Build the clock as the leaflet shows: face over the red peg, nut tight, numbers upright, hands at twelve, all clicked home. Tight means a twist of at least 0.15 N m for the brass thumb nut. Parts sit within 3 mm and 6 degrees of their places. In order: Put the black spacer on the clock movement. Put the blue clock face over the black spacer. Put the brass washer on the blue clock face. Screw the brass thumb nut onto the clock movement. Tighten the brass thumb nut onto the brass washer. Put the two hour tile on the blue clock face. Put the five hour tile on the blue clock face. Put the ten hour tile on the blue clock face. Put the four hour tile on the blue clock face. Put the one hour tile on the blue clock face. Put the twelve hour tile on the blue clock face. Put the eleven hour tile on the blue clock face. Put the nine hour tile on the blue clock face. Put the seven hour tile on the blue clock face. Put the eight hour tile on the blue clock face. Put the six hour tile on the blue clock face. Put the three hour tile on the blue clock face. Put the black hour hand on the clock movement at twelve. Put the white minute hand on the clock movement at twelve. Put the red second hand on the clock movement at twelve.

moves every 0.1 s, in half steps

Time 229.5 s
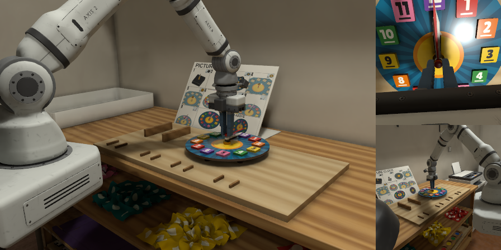C516 R529584509501600500576500435013e474459470

R501508502
hold
R503506501
hold
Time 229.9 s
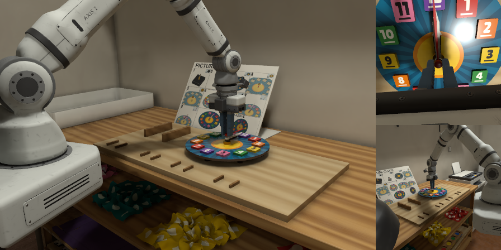C516 R529584509500600500576500435013e475459470

R502506499
R501506497
R500508496
R499506494
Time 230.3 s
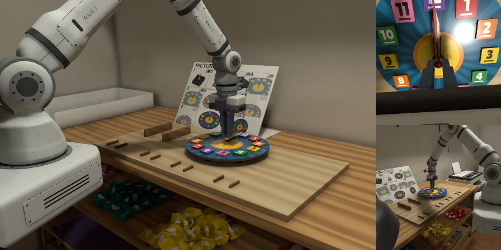C516 R529584509500600500576500435013e475459470

R497506495
R495508496
R494508497
R493506499
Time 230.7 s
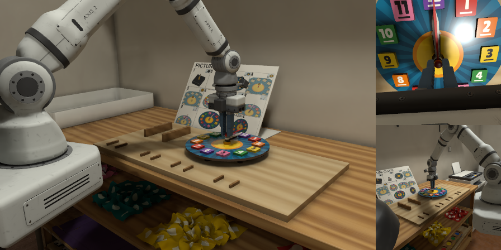C516 R529584508501600500576500435013e474459470

R494506501
R496506505
R498506505
R499506507
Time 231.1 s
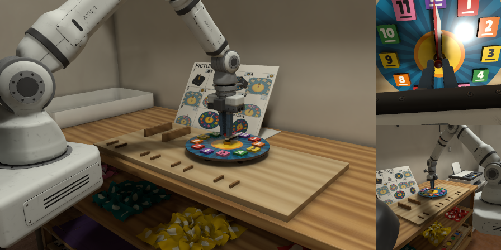C516 R528584509500600500576500435013e474459470

R501506506
R505506504
R506506503
hold
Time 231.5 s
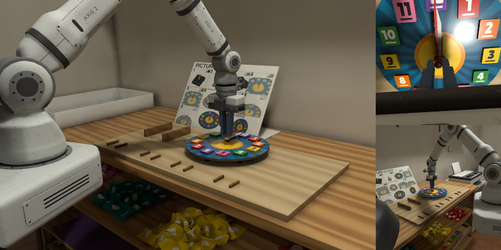C516 R529584510500600500576500435013e475460470

R507506501
R505506497
R504504495
R501506497
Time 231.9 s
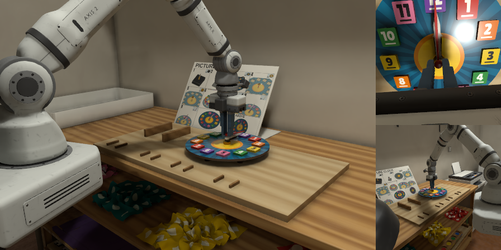C516 R529584510500600500576500435013e475460470

hold
hold
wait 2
R498506496
R499506494
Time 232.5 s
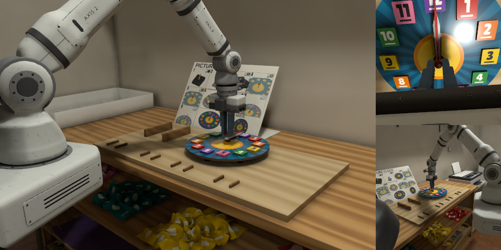C516 R529584510501600500576500435013e475460470

R500506491
R499506489
R498506488
hold
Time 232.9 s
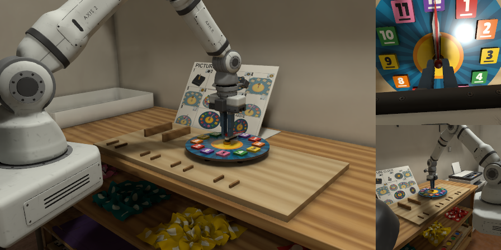C516 R529584509501600501576500435013e475459470

R497506490
R496504493
R494506494
R494506497
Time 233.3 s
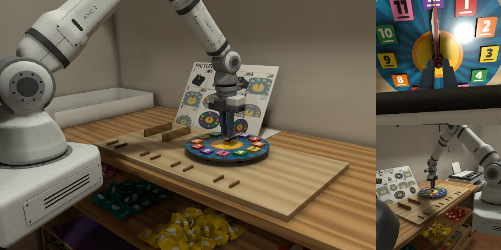C516 R529584508501600500576500435013e474459469

R496506500
R495506503
R495506507
R498506508
